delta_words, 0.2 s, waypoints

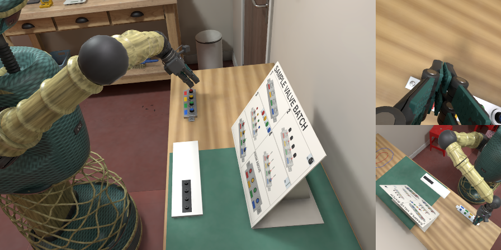R -52 697 1133, 52 85 8, 15 0 -99, 2. Base. Camera 766, -6 64 77, 99 10 0

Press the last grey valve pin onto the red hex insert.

R down 6 close 2 B500500500
